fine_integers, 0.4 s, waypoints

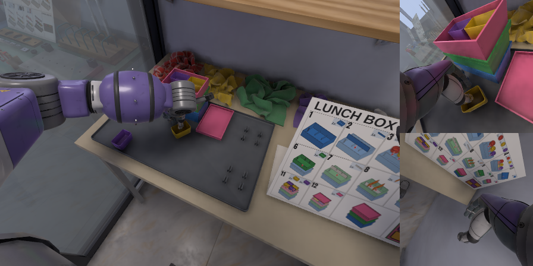R 261 -272 281, -79 -26 -55, 60 -48 -64, 46, tips 15 16 124, 21 78 125, 4 78 125, -12 79 122. L 493 275 40, -4 -6 -100, -56 -83 7, 18, tips 15 -30 124, 24 -63 126, 7 -63 126, -10 -40 66. Base. Head 24 54. Camera 136 30 566, 54 24 -81, 41 -91 0
26076,-27246,28130,-21193,-14334,13158,4631,1512,1637,12382,2097,7765,12539,407,7770,12505,-1242,7856,12176,49286,27521,3958,29411,-8989,-330,1844,1453,-2981,12444,2421,-6318,12552,672,-6333,12562,-978,-4012,6566,0,0,0,4188,9430

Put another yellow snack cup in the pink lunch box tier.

26069,-27269,28122,-21194,-14334,13158,4605,1505,1668,12435,2094,7784,12541,404,7764,12509,-1247,7871,12170,49269,27511,3754,29414,-8999,-306,786,1453,-3581,12444,2421,-5718,12552,672,-5733,12562,-981,-4042,6514,4,-5,1,4188,9419
